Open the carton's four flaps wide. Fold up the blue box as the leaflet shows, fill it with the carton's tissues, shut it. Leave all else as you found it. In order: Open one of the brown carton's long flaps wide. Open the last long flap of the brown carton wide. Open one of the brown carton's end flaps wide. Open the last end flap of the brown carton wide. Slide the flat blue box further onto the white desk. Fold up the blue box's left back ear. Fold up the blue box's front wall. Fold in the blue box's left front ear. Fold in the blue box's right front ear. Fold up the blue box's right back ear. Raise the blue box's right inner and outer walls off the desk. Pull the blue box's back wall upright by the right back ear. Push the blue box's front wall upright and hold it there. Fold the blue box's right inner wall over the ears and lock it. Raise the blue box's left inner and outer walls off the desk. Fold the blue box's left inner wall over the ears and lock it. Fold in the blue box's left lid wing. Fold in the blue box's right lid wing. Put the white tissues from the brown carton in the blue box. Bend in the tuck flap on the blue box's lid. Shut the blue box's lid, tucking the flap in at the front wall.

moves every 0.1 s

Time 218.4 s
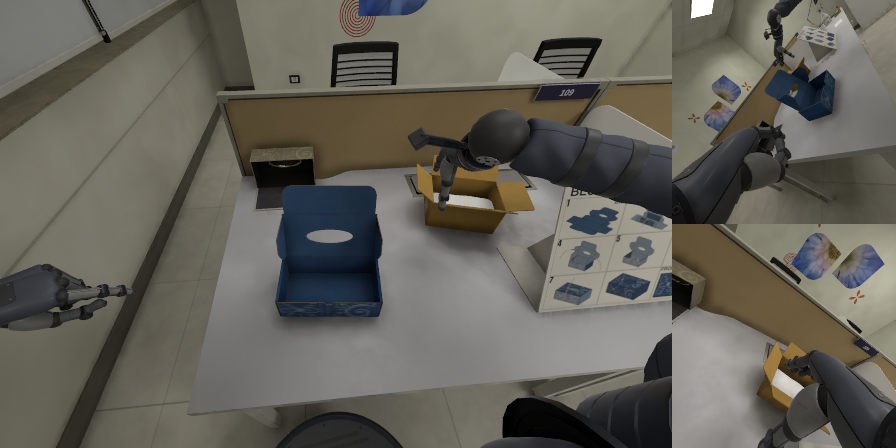C547 R559594367502600509518491598096t515488623i521606624m504606625r488607622l472603603e623550296 L399606301513594531422530444000t533422594i529390621m505460564r490462559l478463554e367535204 E488548

R513504512t500511501i500488501m500488500r500488500
R525508522t500510503i500494502m500495501r500491500l500496502
R533511530t500503500i500498500m500498500r500498500l500498501
R536513535t500504501i500497500m500499500r500498500
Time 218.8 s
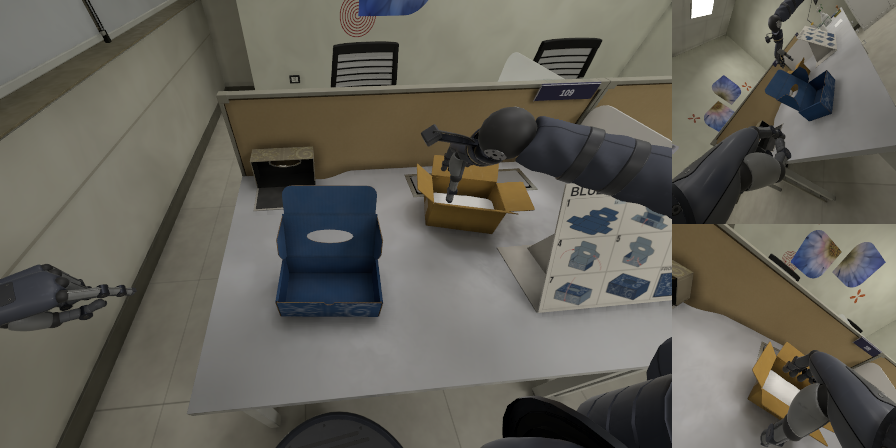C547 R568597375502600508518492598085t515498625i521598626m504598626r488597622l473596607e625552294 L400606301514594531422530444000t533422594i529390621m505460564r490462559l478463554e367535204 E488548

R538513537t501516501i500490501m500494500
R538513536t500500499i500500499m499500500
R537513535t500507500i500498500m500498500
R535517533t500493499i500503499e495502508
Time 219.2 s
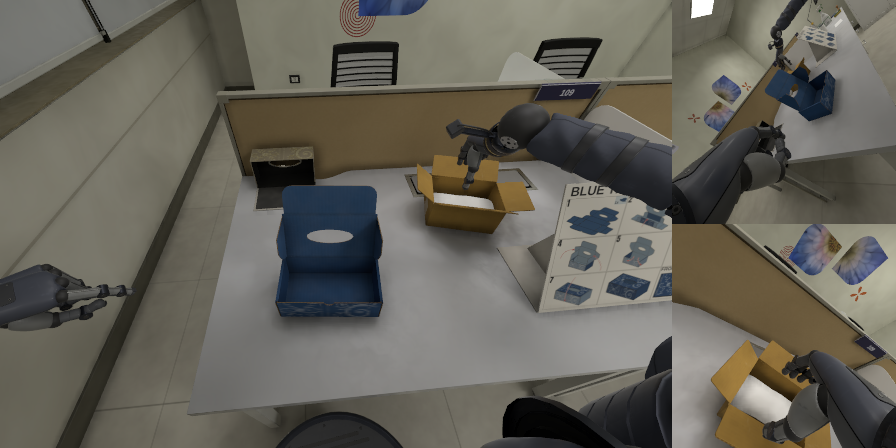C547 R584603390502600508518492598075t515504625i521593626m504596626r488595622l473596607e624553295 L400606301514594531422530444000t533422594i529390621m505460564r490462559l478463554e367535204 E488548

R527526527t500505500i500498500m500496500e494504508
R518533518t500494499i500502500m500500499e494507508
R508533508i500502500m500501500
R502527502
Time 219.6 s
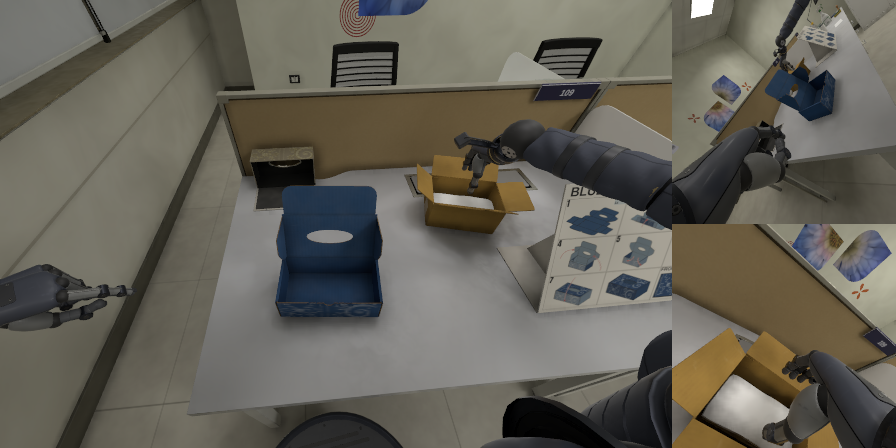C547 R592615399501600508518492598077t515502625i521594626m504594625r488595622l473596607e621556298 L400606301513594531422530444000t533422594i529390621m505460564r490462559l478463554e367535204 E488548

R500515499
R500505499500500500500
R499500500
hold
hold
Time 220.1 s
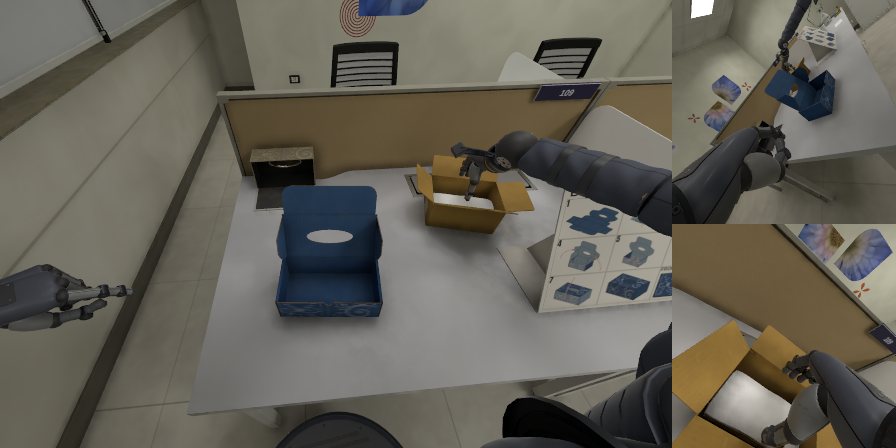C547 R592619399501600508518492598080t515500625i521594626m504594626r488595622l473596607e621557299 L400606301514594531422530444000t533422594i529390621m505460564r490462559l478463554e367535204 E488548

R500501500
R500507500
R499515499
R499520499
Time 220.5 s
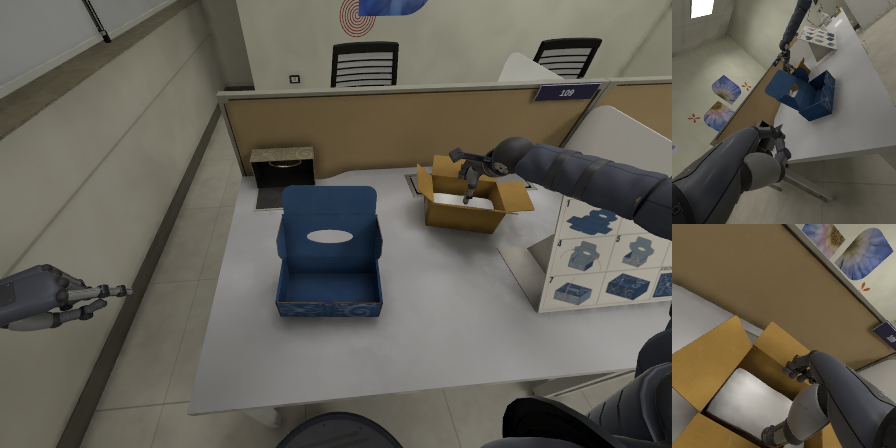C547 R592624398501600508518492598080t515500625i521594626m504594626r488595622l473596607e621558299 L400606301514594531422530444000t533422594i529390621m505460564r490462559l478463554e367535204 E488548

R500521499
R500521499
R500522498
R500522498
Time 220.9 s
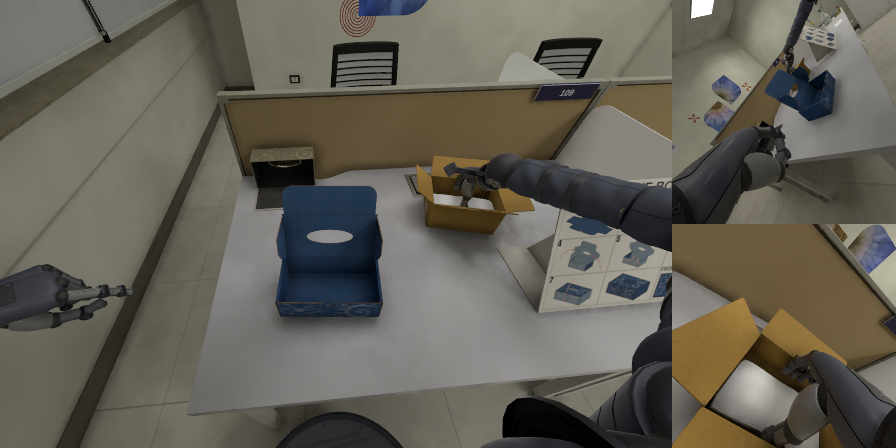C547 R592633398501600508518492598079t515500625i521594626m504594626r488595622l473596607e620561300 L400606301514594531422530444000t533422594i529390621m505460564r490462559l478463554e367535204 E488548

R500521499
R500520500
R500520500
R501518499i500501500r500497500l500498501
